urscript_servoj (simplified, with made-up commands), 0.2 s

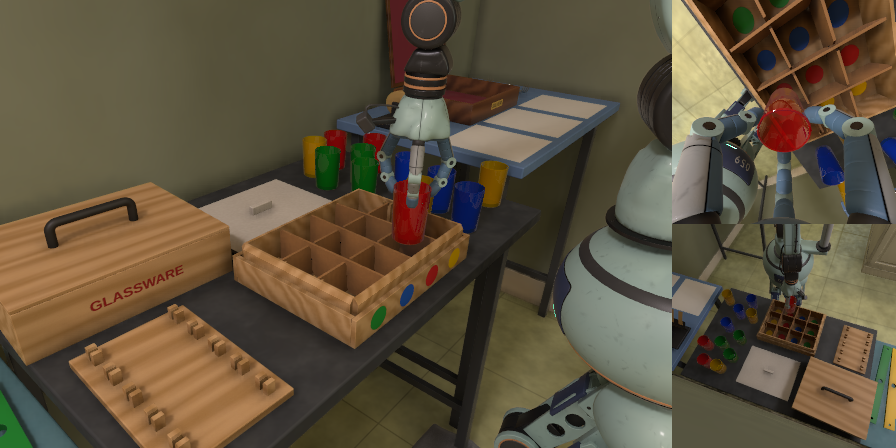R joints -9 7 135 -1 31 82, 314 54 161, 0 1 -100, 30 -95 -1, 51, tips 0 -33 147, 30 17 146, -27 16 146. Torso joints 289. Base. Camera 91 768 482, 40 -79 -46, -89 -46 3
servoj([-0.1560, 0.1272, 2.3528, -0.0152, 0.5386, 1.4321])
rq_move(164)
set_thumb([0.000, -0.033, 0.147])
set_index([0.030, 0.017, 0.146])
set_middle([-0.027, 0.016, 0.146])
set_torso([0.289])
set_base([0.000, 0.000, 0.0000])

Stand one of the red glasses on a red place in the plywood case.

servoj([-0.1549, 0.1850, 2.3670, -0.0163, 0.4656, 1.4322])
rq_move(191)
set_thumb([0.000, -0.015, 0.140])
set_index([0.009, 0.001, 0.137])
set_middle([-0.009, 0.005, 0.138])
set_base([0.000, 0.000, -0.0001])
